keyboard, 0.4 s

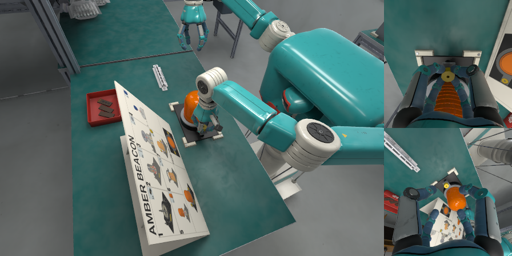R 35 404 673, 8 97 -22, 49 -23 -84, 60, tips 0 -37 123, 36 0 123, 0 36 123, -36 0 123. L 85 586 434, 1 100 0, -41 0 -91, 18, tips 0 16 122, 16 0 122, 0 -16 123, -16 0 122. Camera 1398, 6 81 59, 100 -7 0

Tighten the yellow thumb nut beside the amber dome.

L> a1 f1 i4 e1 j2 x14 thumb 0 7 3 index 8 -2 3 middle -3 -10 6 ring -9 -2 4
